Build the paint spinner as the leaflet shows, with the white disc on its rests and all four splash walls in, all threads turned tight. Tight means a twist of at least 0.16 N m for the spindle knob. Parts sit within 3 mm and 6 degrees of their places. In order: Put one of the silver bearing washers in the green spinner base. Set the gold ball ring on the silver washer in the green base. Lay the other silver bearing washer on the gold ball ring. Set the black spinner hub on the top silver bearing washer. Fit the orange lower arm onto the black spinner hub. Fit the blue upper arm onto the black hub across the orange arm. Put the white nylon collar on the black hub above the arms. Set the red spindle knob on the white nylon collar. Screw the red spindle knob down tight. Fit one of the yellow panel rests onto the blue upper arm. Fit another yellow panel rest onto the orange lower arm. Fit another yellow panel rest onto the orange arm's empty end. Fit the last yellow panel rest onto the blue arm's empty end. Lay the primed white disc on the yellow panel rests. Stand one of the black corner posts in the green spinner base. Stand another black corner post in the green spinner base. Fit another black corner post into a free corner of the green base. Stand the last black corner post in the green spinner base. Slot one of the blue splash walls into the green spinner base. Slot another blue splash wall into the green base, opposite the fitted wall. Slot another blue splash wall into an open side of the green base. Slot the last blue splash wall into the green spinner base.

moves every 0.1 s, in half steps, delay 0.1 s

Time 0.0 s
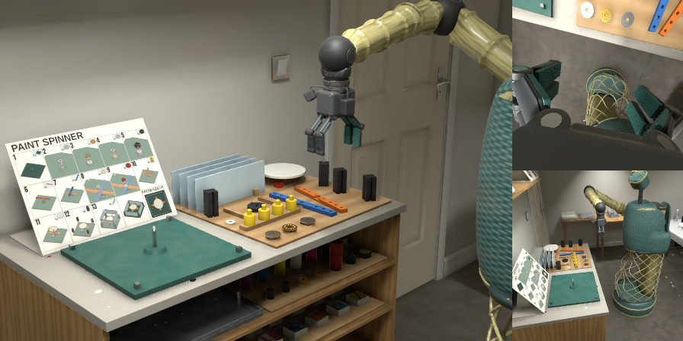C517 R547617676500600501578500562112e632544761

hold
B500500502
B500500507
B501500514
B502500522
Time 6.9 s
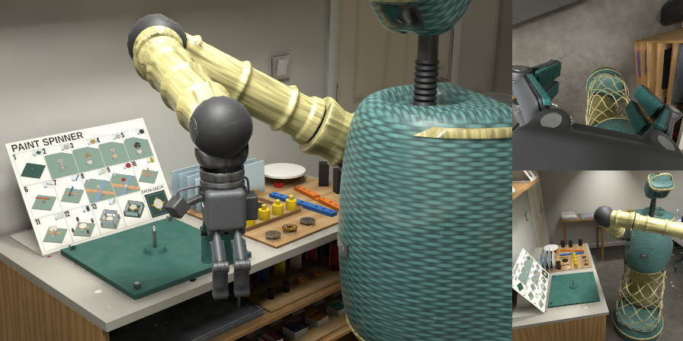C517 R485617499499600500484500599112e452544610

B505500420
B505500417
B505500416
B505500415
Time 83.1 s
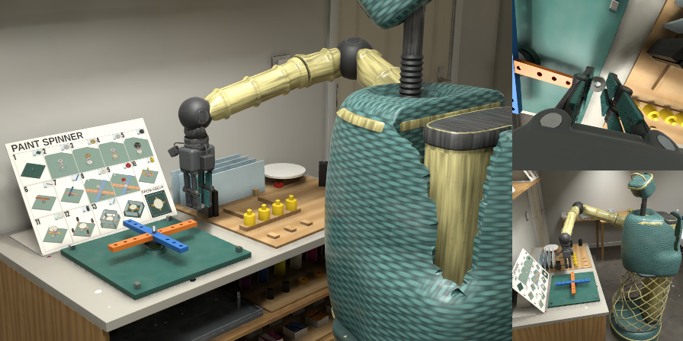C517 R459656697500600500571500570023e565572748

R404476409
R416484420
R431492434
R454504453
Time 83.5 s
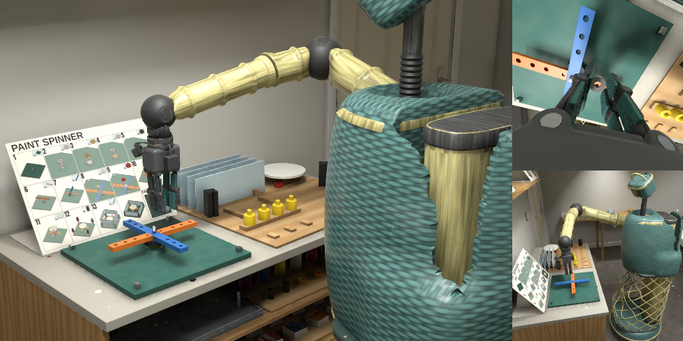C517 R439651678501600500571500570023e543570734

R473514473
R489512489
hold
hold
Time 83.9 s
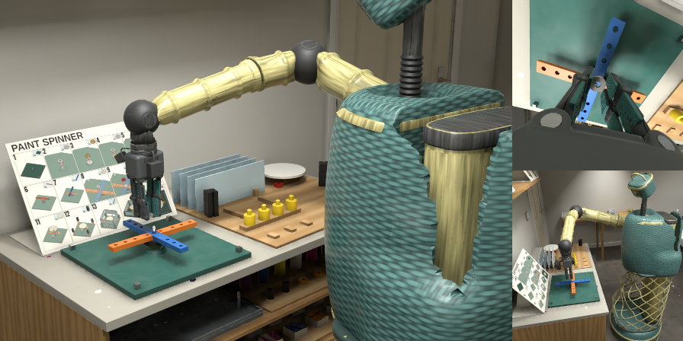C517 R432653671500600500571500570023e535572729

hold
hold
hold
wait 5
R511504491
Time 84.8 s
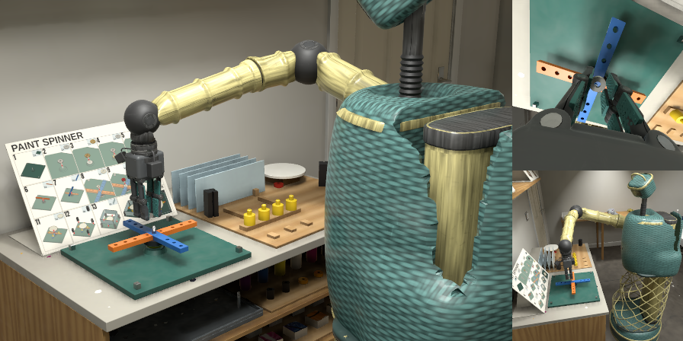C517 R432653671500600500571500570023e536572729

R520510479502500500500
R520514479
R512518486
R505520493500500498500
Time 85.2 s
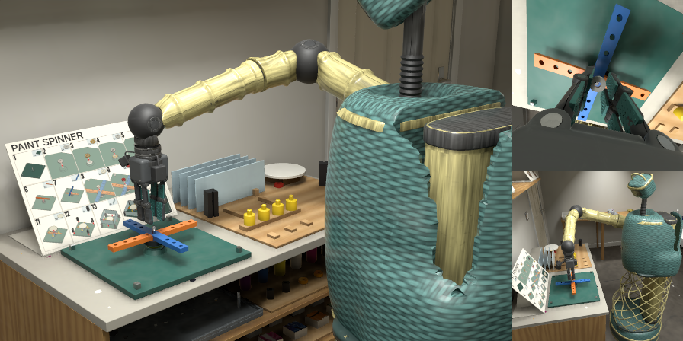C517 R435655668500600501571500570023e536572729

R502522498
R500520498
R500520498
R500516500
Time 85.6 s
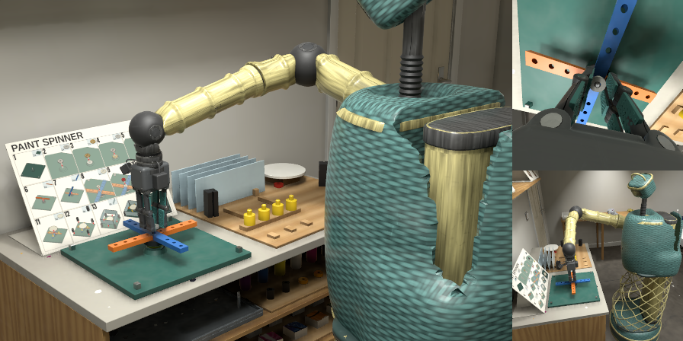C517 R436659667500600501571499570023e535574729

R500512500
R500510500
hold
hold
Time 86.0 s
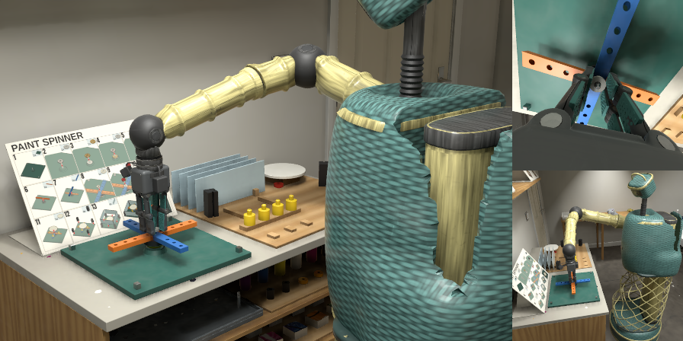C517 R436661667500600501571499570023e535575729

R500506500
R500504498
R502504498
hold
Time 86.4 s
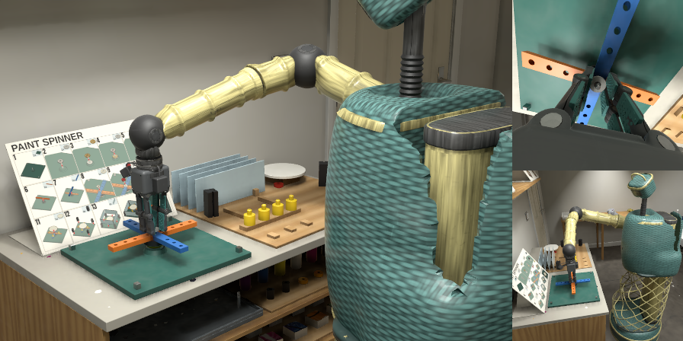C517 R436661667500600501571499570023e535575729

R500506498
R500504500
hold
hold
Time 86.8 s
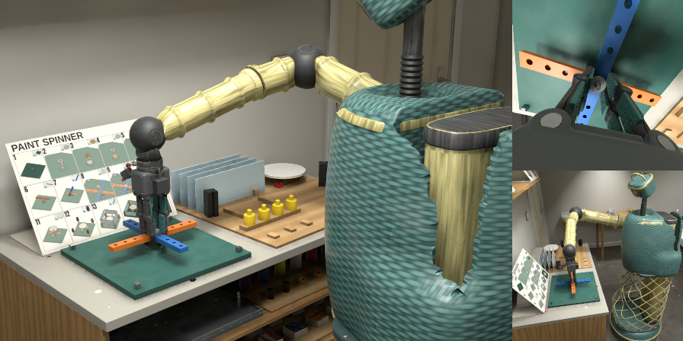C517 R436662667500600501571499570023e534575729

R498500500
hold
R500500500500500500521
hold
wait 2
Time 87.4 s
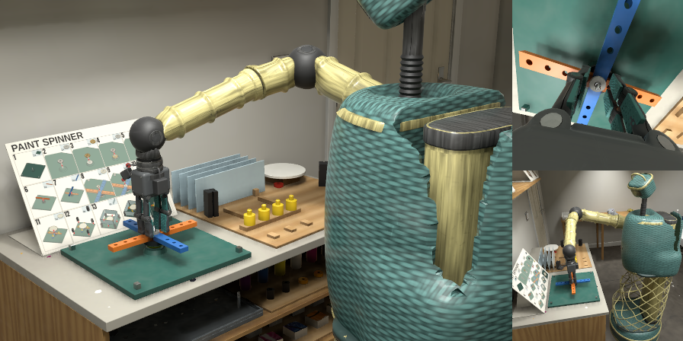C517 R436662667501600501571499570043e534575729

hold
hold
R500476500
R502454502500502502486
R521450520500504502500
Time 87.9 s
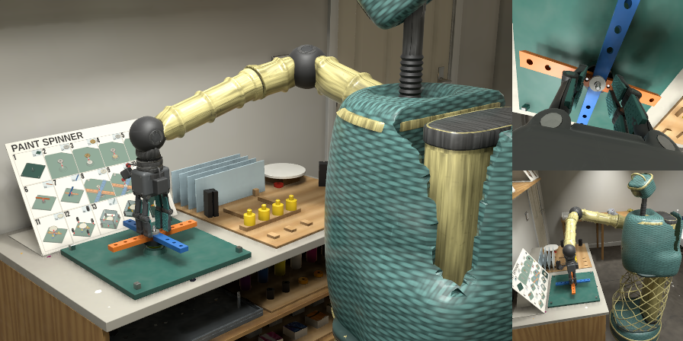C517 R436661667501600501571499570044e535574729

R545462541500508500500
R571474566500512500500
R587484582500516500500
R596490591500520498500
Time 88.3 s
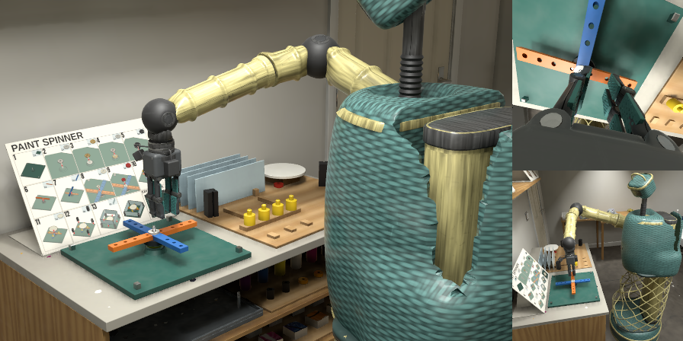C517 R445652675499600501575500566030e546568736

R598494593500520498500
R596498595500520498500
R595500597500520498500
R591498602500520498500e618508542
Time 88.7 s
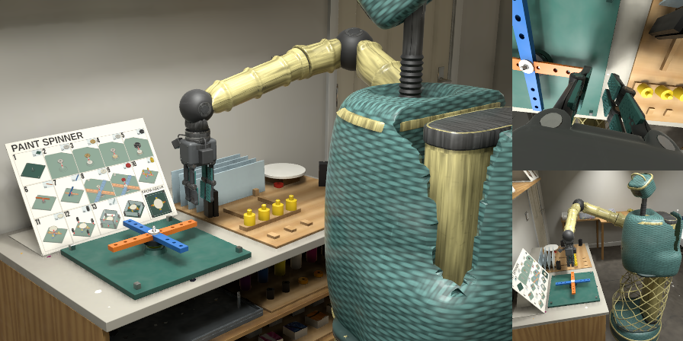C517 R466651695499600501584500554030e570566748

R587498604500520498500
R584500609500520498500
R578498611500522498500
R574500612500522498500
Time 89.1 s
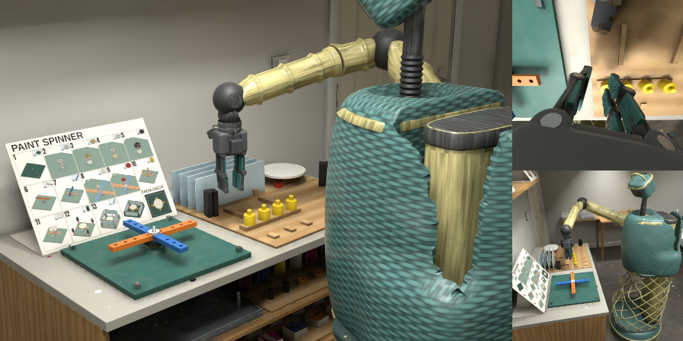C517 R485650717499600501591500541030e596568756

R570500614500520500500
R567500617500520500500
R563498617502520498500
R559498620502520498500e567516502
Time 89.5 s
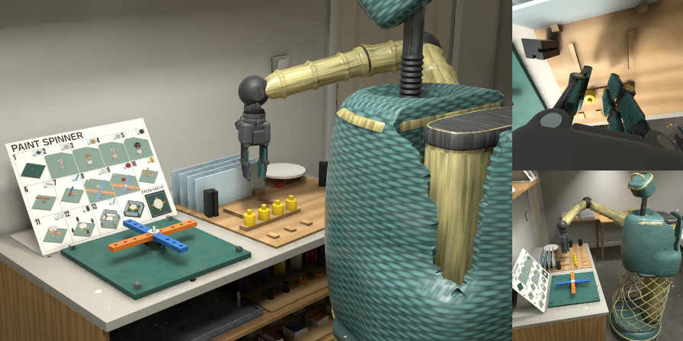C517 R500650742499600500596501526030e618570758

R555498620502520500500e563524502
R553504622500520500500e553524502
R551512619500520500500
R543526602502516498500
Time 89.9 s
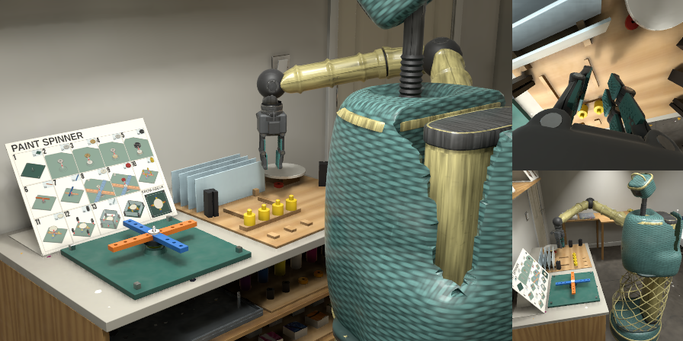C517 R513650768499600500599501512030e632575759

R534536578502514498500
R520538548502510500500
R509532523502508500500
R501518506
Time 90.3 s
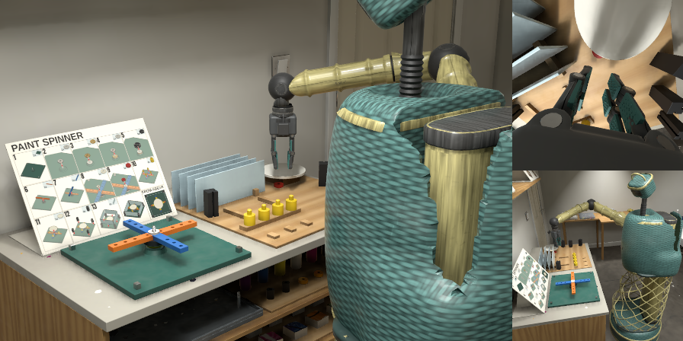C517 R521657786500600499600500501030e636579759

R498506498
hold
hold
R500500500
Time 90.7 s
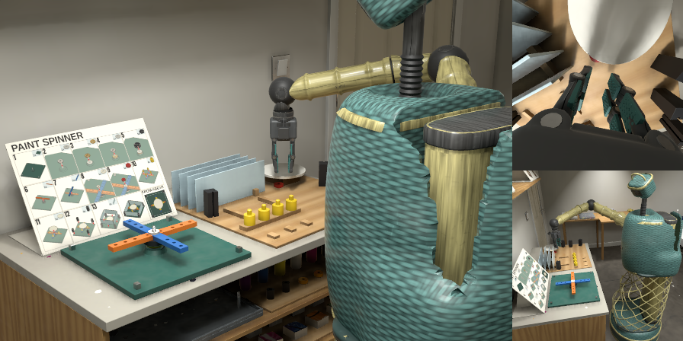C517 R521659787500600500600500499030e636580759

hold
hold
hold
R500514496
R500528496
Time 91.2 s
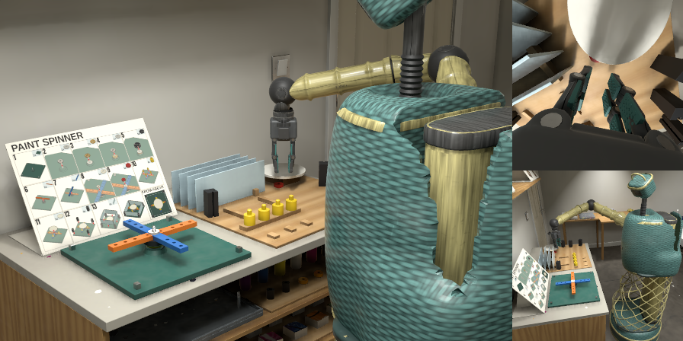C517 R521660787500600500600500499030e636580759

R500536498
R500532500
R500524498
R500514500
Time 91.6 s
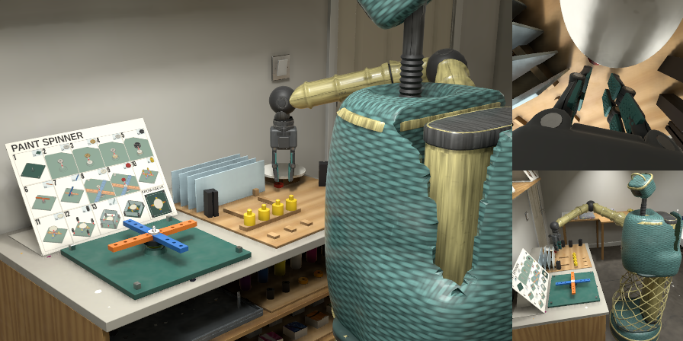C517 R521667787500600500600500499030e635582760

R499506508
R500500516
R501500522
R499500524
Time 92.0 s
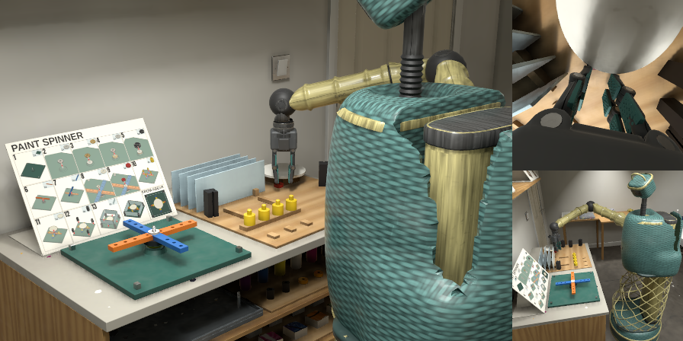C517 R521668789500600500600500499030e635583760

R499498522
R498498520
R500498516
R499498512
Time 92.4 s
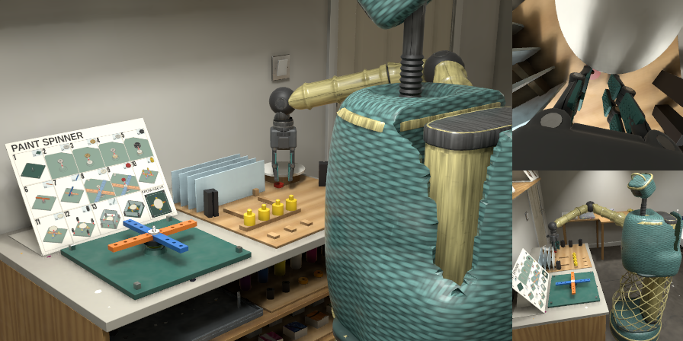C517 R521668794500600500600500499030e634584761

hold
R498500500
hold
hold
R500494496
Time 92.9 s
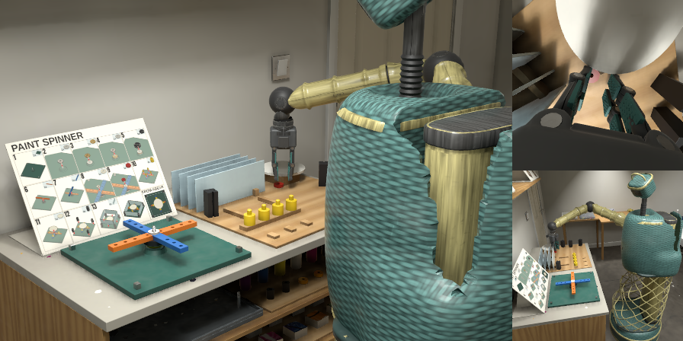C517 R521668795500600500600500499030e633584761

R499490492
R499480492
R499474494500498500514
R493482493500488500500
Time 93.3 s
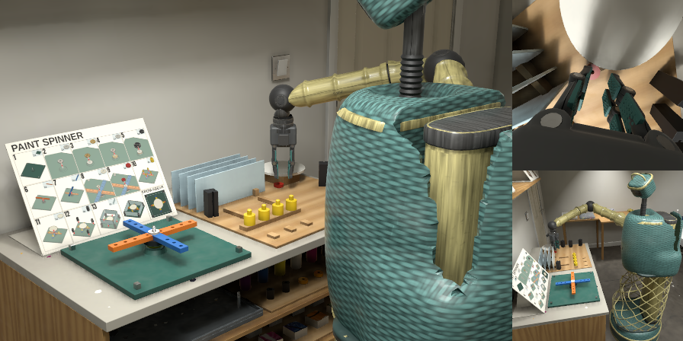C517 R521665794500600500600500499030e634583760

R489498489500480500500
R484512488500482500500
R487516490500490500500
R493510493
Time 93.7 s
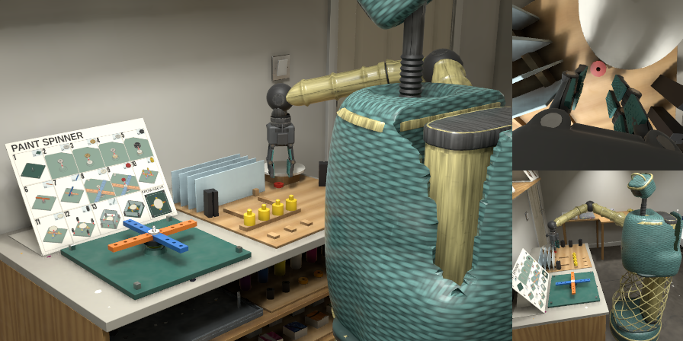C517 R519666792500600500599500511044e633582760

R498502496
hold
hold
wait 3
R500520500
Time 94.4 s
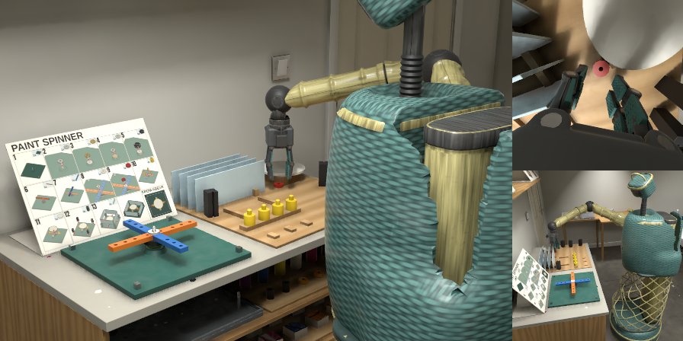C517 R518666791500600500599500512044e632583761

R500538500
R500536500
R500524500
R500516498
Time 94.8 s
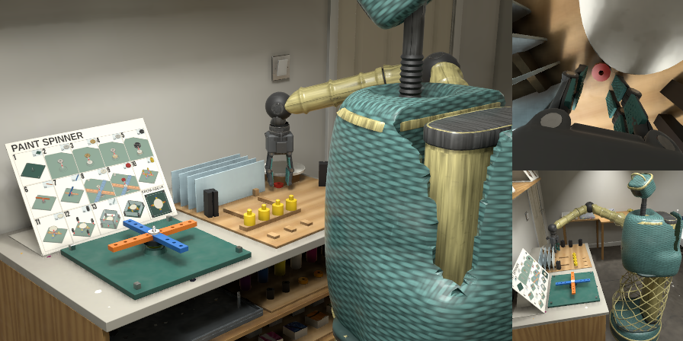C517 R518672792500600500599500512044e631585761

R500512498
R498508498
hold
hold
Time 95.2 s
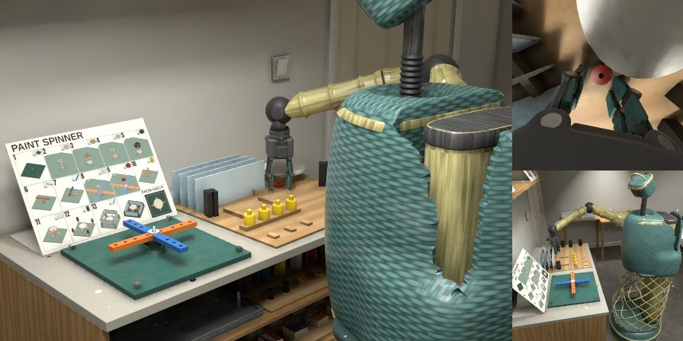C517 R518675792500600500599500512044e630586761

R500498500500500500479
Re502510502
hold
R500500498
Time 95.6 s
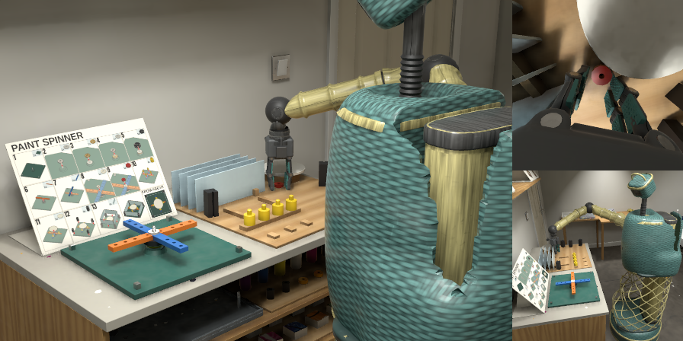C517 R518675792500600500599500512031e631587762

hold
hold
R500500500500500500490
hold
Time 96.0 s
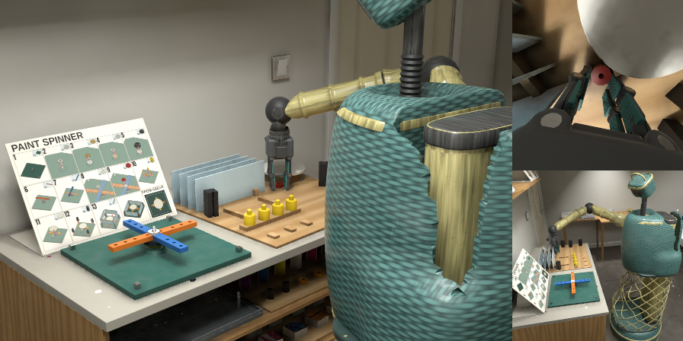C517 R518675791500600500599500512031e631588762

hold
hold
hold
R500486498
R500472498
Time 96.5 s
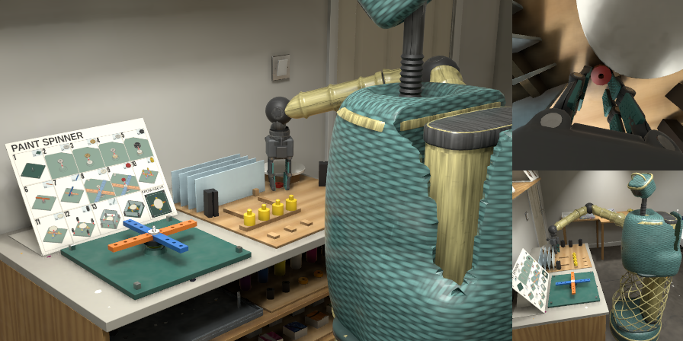C517 R518675791500600500599500512030e631588762

R500458498
R500452498
R498442498500498500500
R495432495500496500500
